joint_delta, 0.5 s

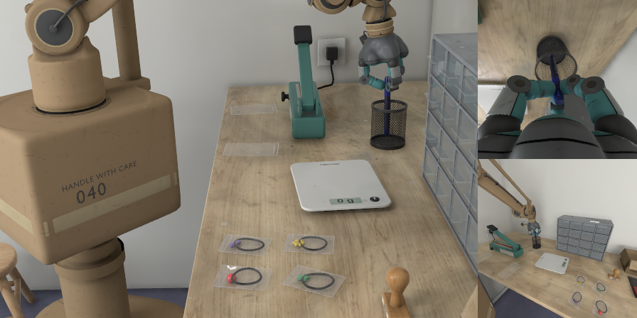R joints -54 54 123 -3 81 24, 463 565 143, 14 9 -99, 85 49 17, 9, tips 0 -15 108, 14 8 112, -13 7 111. Torso joints 96. Camera 1262 -609 560, -69 61 -39, 68 73 -5

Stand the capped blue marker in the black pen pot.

R500527527500502500491t500503498i495497496m505497495
